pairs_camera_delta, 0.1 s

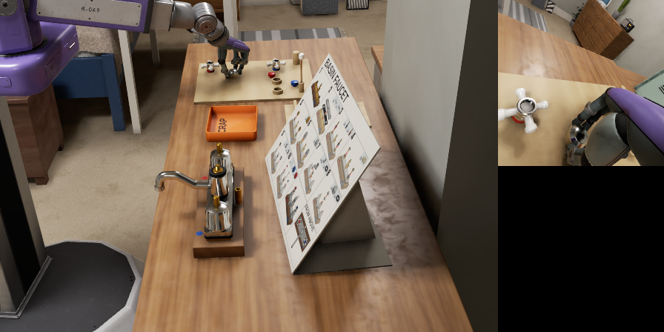R -48 -287 1970, 4 85 53, 71 -39 58, 26, tips 15 25 122, 24 65 123, 7 67 123, -8 30 73, -16 30 64. Camera 824, -4 -85 -53

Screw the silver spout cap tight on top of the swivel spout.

position x=+0 y=-12 z=-8 grip=-15 thumb thumb_x=+2 thumb_y=+14 thumb_z=-4 index index_x=-1 index_y=-8 index_z=-2 middle middle_x=+0 middle_y=-6 middle_z=-2 ring ring_x=+0 ring_y=-1 ring_z=-4 little little_x=+1 little_y=-1 little_z=-2
